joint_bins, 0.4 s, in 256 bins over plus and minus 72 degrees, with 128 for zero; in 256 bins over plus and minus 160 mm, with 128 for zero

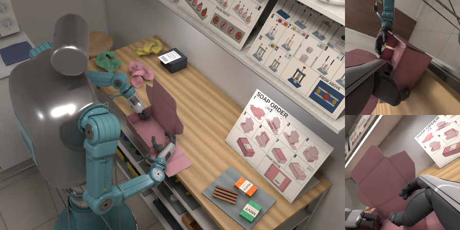R joints -15 9 -4 94 118 -39 -34, 376 -97 875, 22 97 -9, 97 -21 11, 46, tips 18 17 124, 21 78 125, 6 78 125. L joints 21 35 -45 107 51 -52 -59, 413 101 825, 41 -1 -91, 4 100 0, 5, tips 16 -39 121, 20 -59 123, 4 -60 123. Torso joints 362. Base. Camera -255 -1020 2170, 42 56 -72, 81 -58 2

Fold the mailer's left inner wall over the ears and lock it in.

128 128 128 128 128 128 128 124 128 128 128 128 128 128 128 128 128 128 128 128 128 128 129 127 0 129 123 126 128 133 127 128 132 127 128 128 128 128
